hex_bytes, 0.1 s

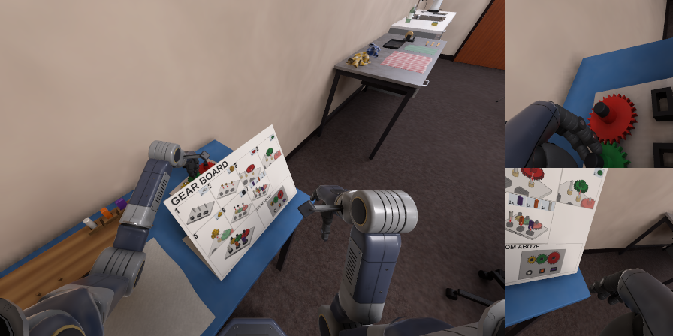R 183 467 273, 0 100 0, 0 0 100, 96, tips 15 -12 123, 21 106 124, 4 106 125, -13 107 122, -28 104 102. L -234 569 524, 0 100 0, 3 0 -100, 12, tips 15 -32 124, 24 -58 125, 7 -60 125, -10 -43 56, -22 -42 51. Base. Head 0 46. Camera 1477, 0 72 70, 100 0 0

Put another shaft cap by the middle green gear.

800800800800800800000800800800800800800800800800800800800800800800800800800800800800D327FF8158018027E88008007EA7FF800800800800800800800800800800800
